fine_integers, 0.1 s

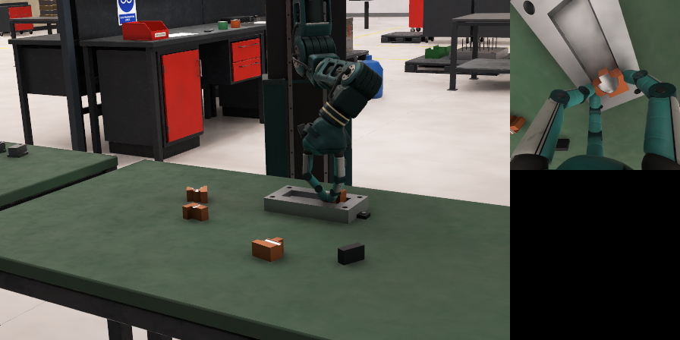R 354 12 51, 0 1 -100, 0 100 1, 32, tips 0 -9 153, 47 27 154, -8 5 153. Base. Camera 1776 -117 497, -96 -1 -26, 0 100 -4
35364,1238,5052,44,31412,125,3168,0,-888,15308,4723,2727,15393,-780,451,15340,0,0,0

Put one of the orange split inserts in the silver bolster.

35519,1566,4846,43,31412,148,1682,0,-422,15089,2823,1584,15165,-3,-7,14894,-20,0,-5
